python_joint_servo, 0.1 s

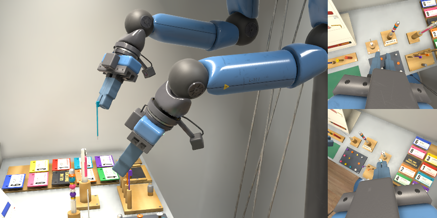R joints -14 -7 108 13 -68 -22, 490 -66 245, 48 34 -81, 57 -82 -1, 2. L joints 8 -9 97 23 -60 -42, 491 195 175, 52 -27 -81, -46 -89 0, 14. Torso joints 845. Base. Camera 648 1139 531, -24 -94 -24, -97 25 0
right.servo_j([-0.243, -0.119, 1.887, 0.229, -1.185, -0.379])
right.gripper.move(0.002)
left.servo_j([0.133, -0.154, 1.701, 0.398, -1.049, -0.726])
left.gripper.move(0.014)
torso.move(0.845)
base.move(0.000, 0.000, 0.000)

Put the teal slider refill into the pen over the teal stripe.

right.servo_j([-0.167, -0.007, 1.764, 0.406, -1.262, -0.703])
right.gripper.move(0.000)
